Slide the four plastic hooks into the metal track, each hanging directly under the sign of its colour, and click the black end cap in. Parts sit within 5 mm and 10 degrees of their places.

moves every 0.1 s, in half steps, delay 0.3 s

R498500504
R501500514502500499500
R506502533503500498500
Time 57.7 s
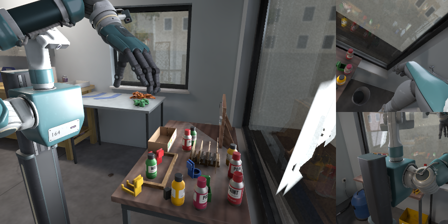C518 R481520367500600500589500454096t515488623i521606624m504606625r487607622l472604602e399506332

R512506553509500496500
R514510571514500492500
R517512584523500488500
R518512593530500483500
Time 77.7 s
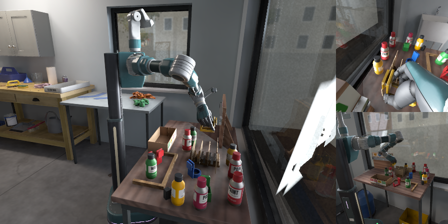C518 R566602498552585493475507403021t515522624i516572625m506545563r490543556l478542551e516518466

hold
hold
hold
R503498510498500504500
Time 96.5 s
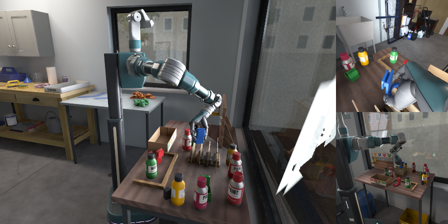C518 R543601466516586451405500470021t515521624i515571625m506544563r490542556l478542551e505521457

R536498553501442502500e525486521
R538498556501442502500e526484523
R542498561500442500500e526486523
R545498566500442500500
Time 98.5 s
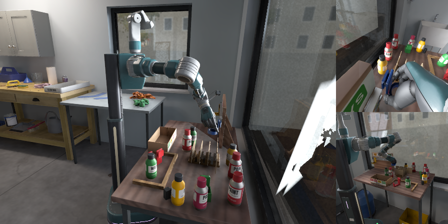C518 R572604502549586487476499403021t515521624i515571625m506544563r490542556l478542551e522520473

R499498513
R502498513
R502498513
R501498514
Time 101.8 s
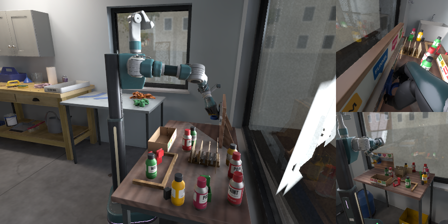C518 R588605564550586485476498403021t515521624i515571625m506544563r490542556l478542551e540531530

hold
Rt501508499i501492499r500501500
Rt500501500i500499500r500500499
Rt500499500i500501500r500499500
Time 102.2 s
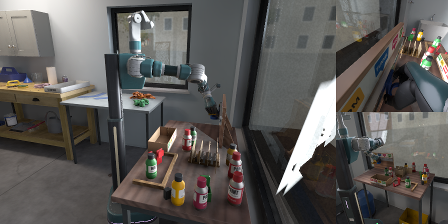C518 R588605565550586485476498403021t515521624i515571625m506544563r490542556l478542551e540531530

Rt500499500i500501500r500499500
Rt500498500i500502500
Rt500497500i500502500r500501500
Rt500494500i500506500m500499504r500500503l500498503
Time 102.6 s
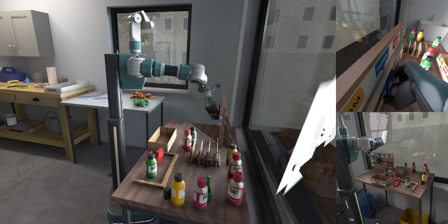C518 R588604565550586485476498403024t515520624i515573625m506544563r490541556l478542551e540531530

Rt500496500m500500506r500499503l500499503
Rm500500506r500499507l501498506
Rm500500506l500500504
R496498501m500499505r500500503l500500503
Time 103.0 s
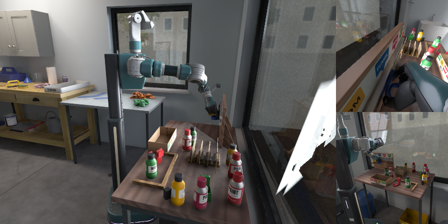C518 R588604565550586485476498403030t515516624i515577626m506544565r490541557l478541552e540531530

R496496501r500500502l500500502
R488488504m500500502r500500502
R474476509r500500502
R452460512r500500502l501500501
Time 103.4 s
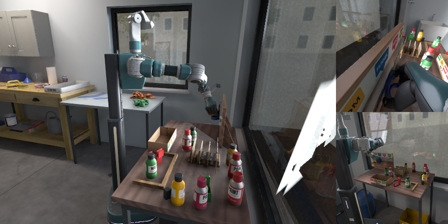C518 R588604565550586485476498403032t515514624i515579625m506543573r490540563l478540557e540531530

R433446514e503458493
R428450493l500499501
R431466456l500499501
R444490427
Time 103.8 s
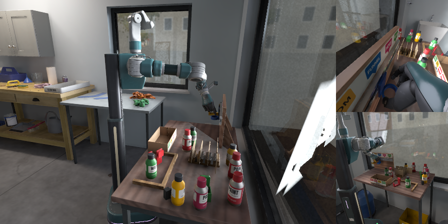C518 R582599566550586486476498403032t515514624i515579625m506543574r490540565l479540559e540528528

R461500422
R476506443e494426485
R490504475
hold
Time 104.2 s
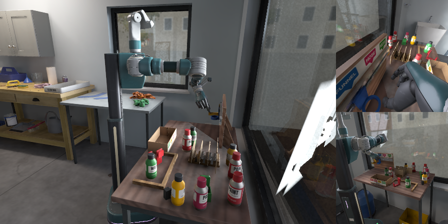C518 R570593556550586486476498403032t515514624i515579625m506543574r490540566l478539560e540521518

hold
hold
hold
hold
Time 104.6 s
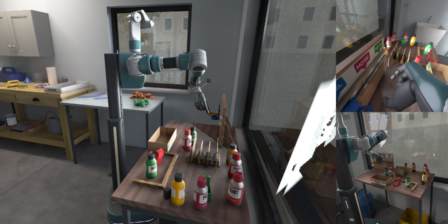C518 R568594551550586485476497403032t515514624i515579625m506543574r490540566l479539560e540512516

R497498502 B500500497
B498501487
B497503471
B495504455
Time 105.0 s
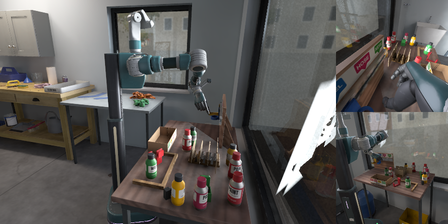C518 R568594551549586485476497403032t515514624i515579625m506543574r490540566l479539560e539512516

B494505442
B493506432
B493507425
B492508423
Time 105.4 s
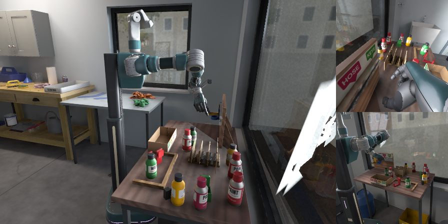C518 R565594540548586481467497406032t515514624i515579625m506543574r490540566l479539560e535512510

B492508424
B493507428
B494506434
B495505445
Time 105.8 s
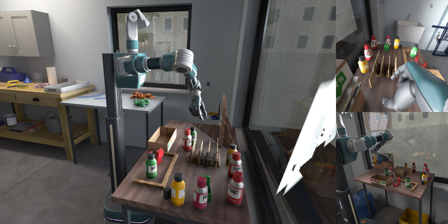C518 R551594513542586470446498416032t515514624i515579625m506543574r490540566l479539560e513512490

B495504458
B497503473
B499501488
hold
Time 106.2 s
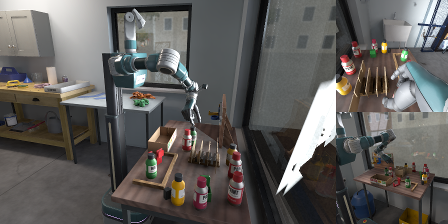C518 R539594497537586464433498426032t515514624i515579625m506543574r490540566l479539560e497512480

hold
hold
hold
R478502494
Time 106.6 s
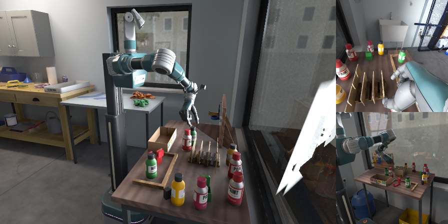C518 R537594495536586463431498427032t515514624i515579625m506543574r490540566l479539560e495512479

R460510482501500502500
R438516469504498502500
R425520461505498504500
R411522456507498503500
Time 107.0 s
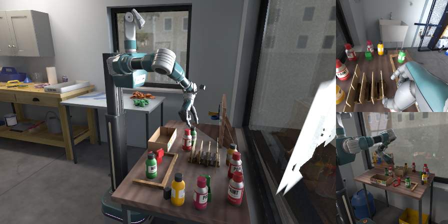C518 R535594494536586463432497427032t515514624i515579625m506543574r490540566l479539560e495512478

R406526452508498504500
R402526450509498506500
R402526450509498506500
R402526453509498506500e404514439
